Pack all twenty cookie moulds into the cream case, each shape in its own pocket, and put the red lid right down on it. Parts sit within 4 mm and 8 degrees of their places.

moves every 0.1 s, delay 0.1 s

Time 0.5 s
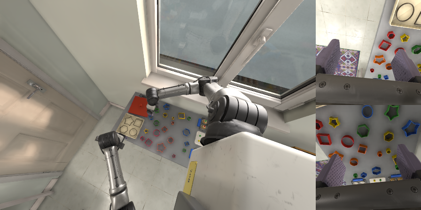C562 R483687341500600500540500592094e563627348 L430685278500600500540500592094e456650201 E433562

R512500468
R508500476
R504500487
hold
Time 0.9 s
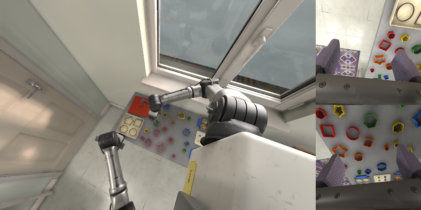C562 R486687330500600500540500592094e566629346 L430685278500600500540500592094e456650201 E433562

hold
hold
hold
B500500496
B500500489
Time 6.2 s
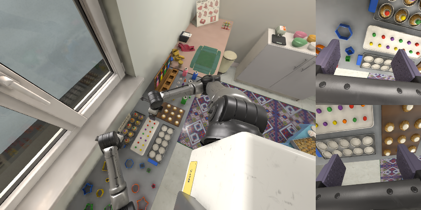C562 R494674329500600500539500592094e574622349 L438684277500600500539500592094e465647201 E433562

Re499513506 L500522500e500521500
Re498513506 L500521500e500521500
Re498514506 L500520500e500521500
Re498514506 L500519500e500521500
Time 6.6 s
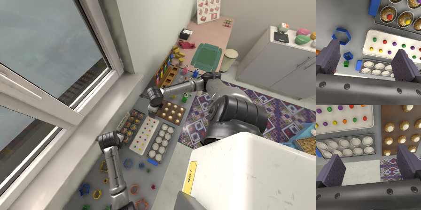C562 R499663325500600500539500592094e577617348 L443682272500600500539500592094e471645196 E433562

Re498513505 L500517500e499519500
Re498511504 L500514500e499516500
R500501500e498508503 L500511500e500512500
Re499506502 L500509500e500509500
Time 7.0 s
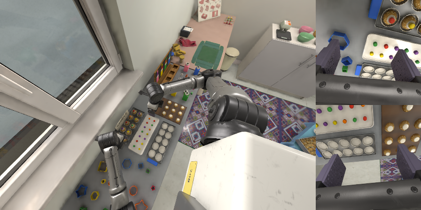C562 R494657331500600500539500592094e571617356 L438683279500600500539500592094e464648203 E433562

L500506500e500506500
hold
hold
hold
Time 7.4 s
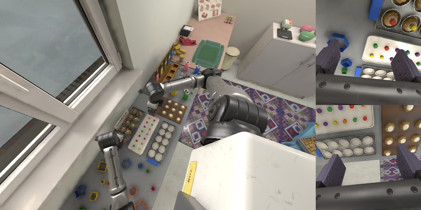C562 R498657328500600500539500592094e576618354 L442685276500600500539500592094e469650200 E433562

hold
E503500
E519502
E548506
E583510
E614514
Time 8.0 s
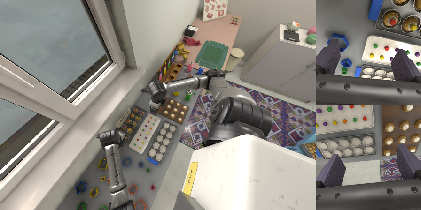C562 R502657328500600500542500591094e580618351 L444685278500600500542500591094e468650201 E436562

E635517
E641518
E632516
E609513
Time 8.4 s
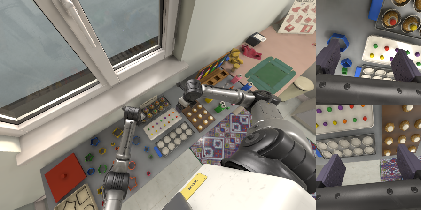C566 R535652318500600500578500562094e615613303 L461680299500600500578500562094e447645219 E465566

E574509
hold
hold
hold
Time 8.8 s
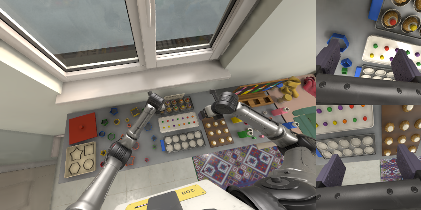C568 R571654296500600500597500524094e637615249 L495682309500600500597500524094e450647242 E486568

hold
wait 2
L500501499500500500460
L498501491500500500460
L495502481500499500460
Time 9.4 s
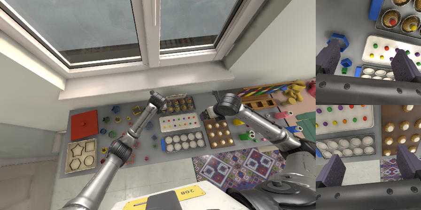C569 R573654293500600500598500520094e638615244 L498682309500600500598500520094e450647244 E488569

L490505465
L487507452500499500460
L485508444500499500461
L485509442
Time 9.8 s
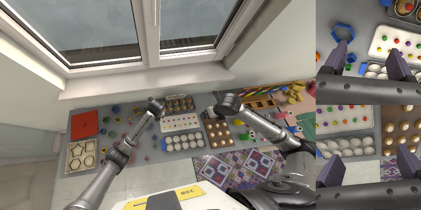C568 R573654293500600500598500520094e638615244 L495683297500600500598500521066e445652233 E488569

L485509443499499500500
L485509443
L485510443499499500500e475505452
L485512442500499500500
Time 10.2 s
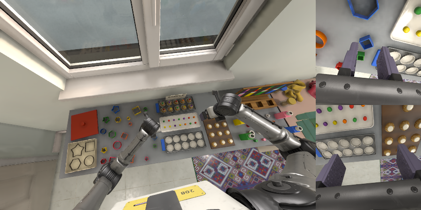C569 R573654293500600500598500520094e638615244 L488686273500600500597500523036e436658213 E488569

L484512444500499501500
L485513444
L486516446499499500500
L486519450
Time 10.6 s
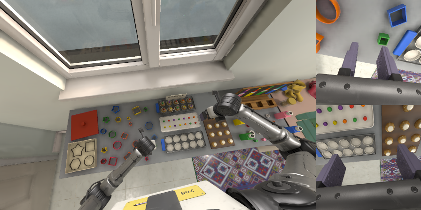C569 R573654293500600500598500520094e638615244 L482691249500600500597500524036e425658192 E488569

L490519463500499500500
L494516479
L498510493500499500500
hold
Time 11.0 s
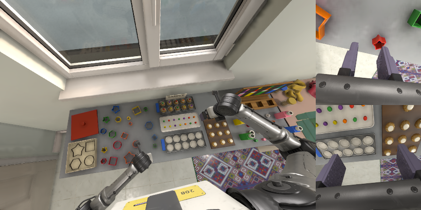C569 R573654293500600500598500520094e638615244 L478699233500600500597500525036e418654178 E488569

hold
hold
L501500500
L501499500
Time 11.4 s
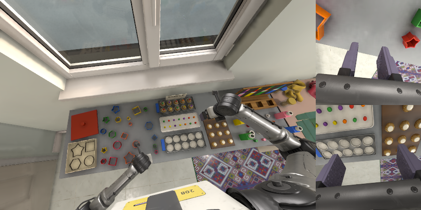C569 R573654293500600500598500520094e638615244 L477700233500600500597500526036e418654177 E488569

L505494503e502502506
L512490507500501500500
L526495516500502500500
L537503522500502500500
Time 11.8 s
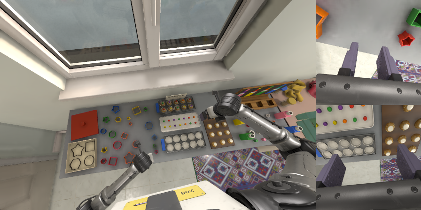C569 R573654293500600500598500520094e638615244 L480698234500600500597500525036e420655179 E488569

L534508521
L523510514500501500500
L509507505500501500500
hold
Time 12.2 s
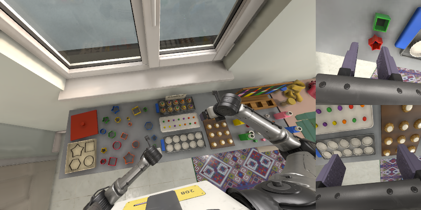C568 R573654293500600500598500520094e637615244 L492700241500600500597500523036e432659187 E488569

hold
L502502501
L504505503
L505511503
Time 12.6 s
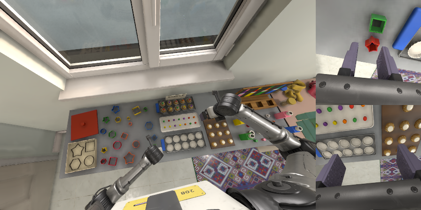C569 R573654293500600500598500520094e638615244 L493701242500600500597500523036e433659188 E488569

L503515502
L501514500
L500510500500500500487
L500506500
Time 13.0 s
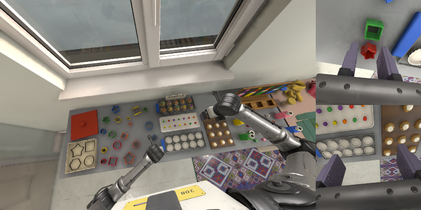C569 R573654293500600500598500520094e638615244 L495706243500600500597500523036e434659188 E488569

L500503500
L500501500
hold
hold
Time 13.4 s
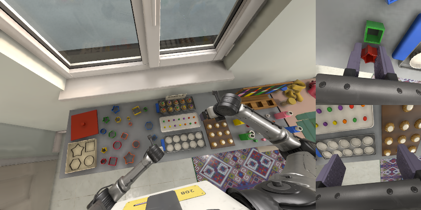C569 R573654293500600500598500520094e638615244 L495708243500600500597500523026e434659188 E488569

hold
L500500500500500500497
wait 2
L500490500
L498481500
L487478500500501500500e487498501
L473482500e475496500
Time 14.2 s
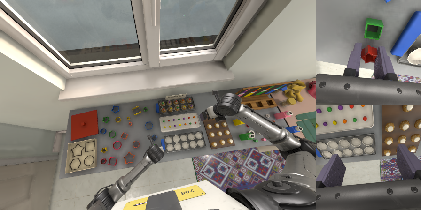C569 R573654293500600500598500520094e638615244 L495705243500600500597500523026e434659188 E488569

L458487501500502500500
L449491501500503500500
L445494501500504500500
L443495501500504500500
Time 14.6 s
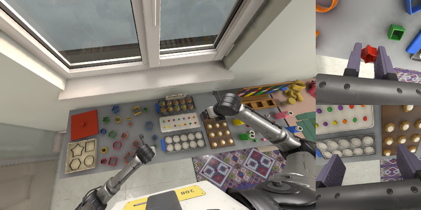C569 R573654293500600500598500520094e638615244 L479698243500600500598500520026e421656187 E488569

L443497501500504500500
L443498500500504500500
L443498501500504500500
L443498501500504501500e455469495
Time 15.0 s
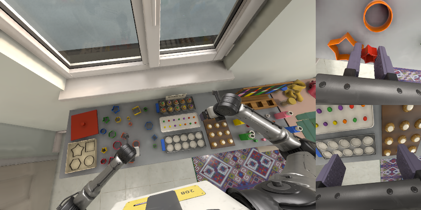C569 R573654293500600500598500520094e638615244 L456696244501600500599499514026e401648183 E488569

L444499501500504501500
L444500501500504500500
L444501500500505500500
L443500500500505500500
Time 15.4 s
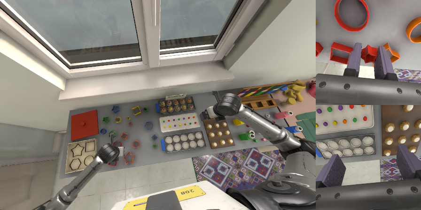C568 R573654293500600500598500520094e638615244 L435696244500600500600500509026e384635180 E488569

L443500501500505500500
L443501502500504500500
L444501501500504500500
L444501500500504500500
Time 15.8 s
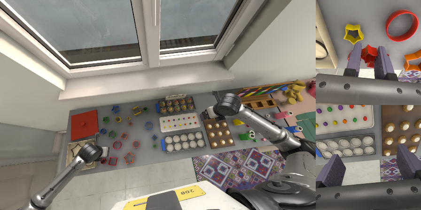C569 R573654293500600500598500520094e638615244 L409696244500600500600500501026e371620178 E488569

L444502500500504501500
L444502501500504501500
L444502501500504500500
L444503501500504500500
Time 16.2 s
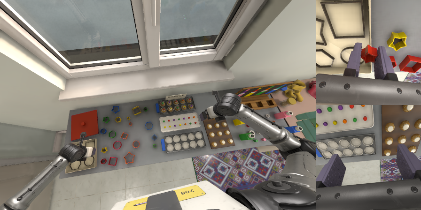C569 R573654293500600500598500520094e638615244 L386697245500600500600500495026e364608179 E488569

L445504501500504500500
L449504501500503500500
L461503501500502500500
L475503500500502501500
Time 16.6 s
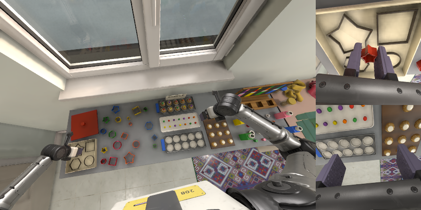C569 R573654293500600500598500520094e638615244 L363698245501600500599499490026e361602180 E488569

L488502500
L497501500500501500500
hold
hold
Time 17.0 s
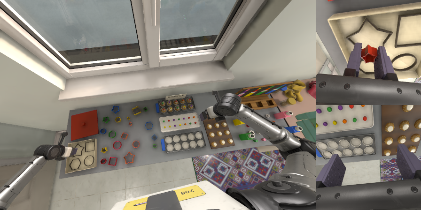C569 R573654293500600500598500520094e638615244 L356699245500600500599500488026e361602181 E488569

hold
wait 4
L501504501501500500500
L501509501501501500500
L501514501501501499500
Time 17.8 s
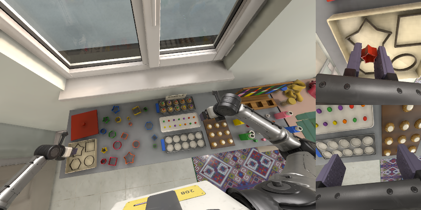C569 R573654293500600500598500520094e638615244 L356699245500600501599500488026e361603181 E488569

L500517500
L500515500
L500512500500500501506
hold
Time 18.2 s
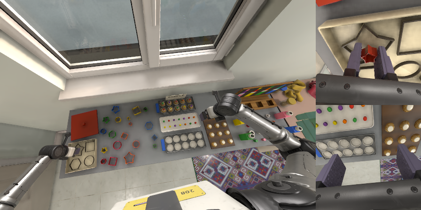C569 R573654293500600500598500520094e638615244 L357706245501600501599499487026e363608182 E488569

L499502500500500500500
hold
hold
hold
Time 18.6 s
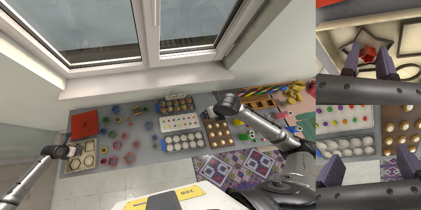C569 R573654293500600500598500520094e638615244 L357707246501600501599499487031e364609182 E488569

L499492500
L501482501
L511479506500499500500
L524482513
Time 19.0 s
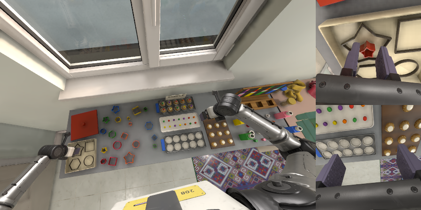C569 R573654293500600500598500520094e638615244 L357702246501600502599500487032e362606182 E488569

L538488520500498500500
L545492524
L548495525500498500500
L548497525499498500500
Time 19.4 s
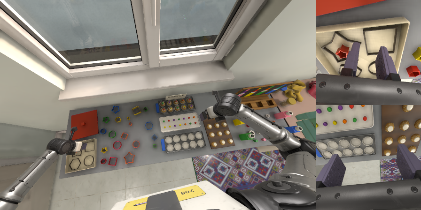C569 R573654293500600500598500520094e638615244 L373698254500600502599500489032e363608183 E488569

L549499526499498500500
L549500526500497500500
L549500526
L548501525500498500500
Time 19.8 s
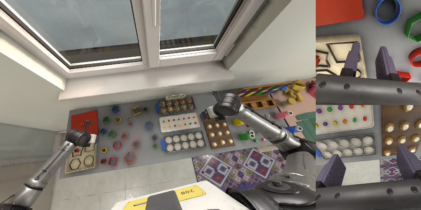C569 R573654293500600500598500520094e638615244 L393697265500600501600500493032e370620190 E488569

L548501526500497500500
L549502525500497500500
L549502525500497500500
L548503525
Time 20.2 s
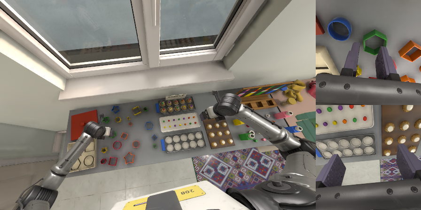C569 R573654293500600500598500520094e638615244 L413698275500600501600500496032e380632200 E488569

L548504526499498500500
L548504526499498500500
L547505524500498500500
L543505522500498500500
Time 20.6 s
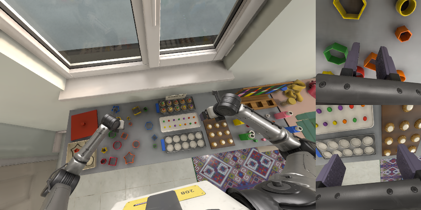C569 R573654293500600500598500520094e638615244 L433699286500600500600500500032e393642213 E488569

L533505517500498500500
L521503512
L509502505
hold
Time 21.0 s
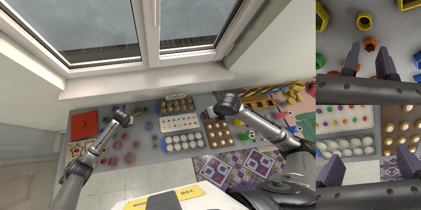C568 R573654293500600500598500520094e638615244 L445701292499600500600501502032e405646221 E488569

L500500500
hold
L500501500
L500506500500502499500
L501512500500504499500
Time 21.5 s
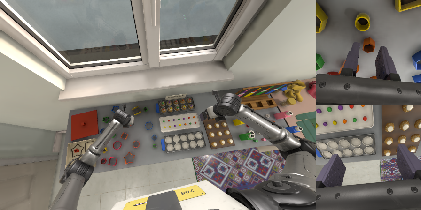C569 R573654293500600500598500520094e638615244 L445701293500600500600500502032e405647222 E488569

L501516499
L501515500500501500488
L500510500
L500505500
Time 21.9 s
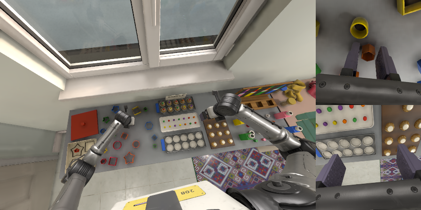C569 R573654293500600500598500520094e638615244 L446707293500600500600500498032e407647222 E488569

hold
hold
hold
hold
L499500500500500500496
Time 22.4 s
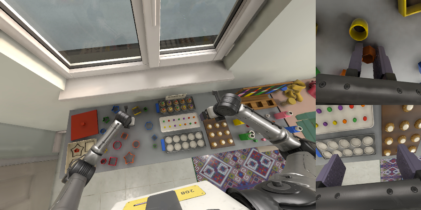C569 R573654293500600500598500520094e638615244 L446708292500600500600500498022e407648222 E488569

hold
hold
hold
L500489500
L498479498
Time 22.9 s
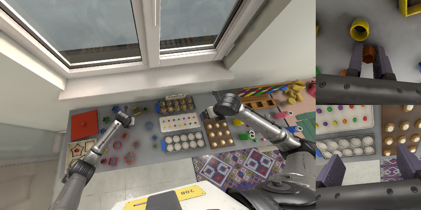C569 R573654293500600500598500520094e638615244 L445708292500600500600500498022e407647222 E488569

L488476491500501500500
L475481481500503500500
L463486471500504500500
L456491465500504500500
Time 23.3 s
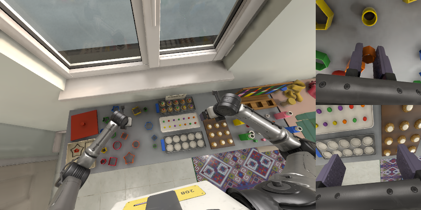C568 R573654293500600500598500520094e638615244 L441699289500600500600500496022e400645218 E488569

L454494464500504500500
L453496463499504500500
L454497464499504500500e463470466
L453499463500505500500
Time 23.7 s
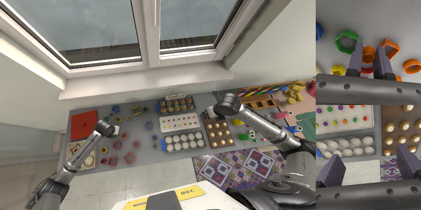C569 R573654293500600500598500520094e638615244 L422696274500600500600500490022e385637203 E488569

L453499463500505500500
L453500463500505500500
L454501464500505500500
L454501464500505500500
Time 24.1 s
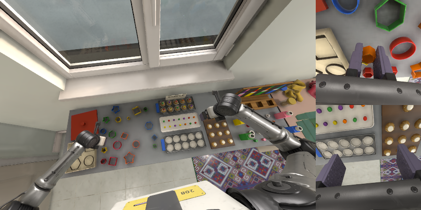C569 R573654293500600500598500520094e638615244 L403696259500600500599500483022e371622189 E488569

L453501463500505500500
L452502463499505500500
L453503463499505500500
L454503464500505500500
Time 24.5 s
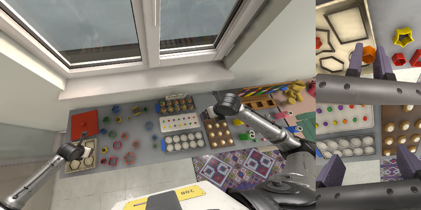C569 R573654293500600500598500520094e638615244 L383697243501600500597499476022e362604180 E488569

L454504464500504500500
L457505466500504500500
L467505474500503501500
L478504483500503501500
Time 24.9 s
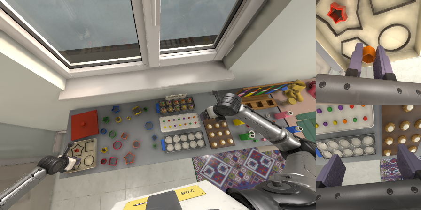C569 R573654293500600500598500520094e638615244 L365698229501600500595499470022e357589177 E488569

L490502492
hold
hold
L500500500
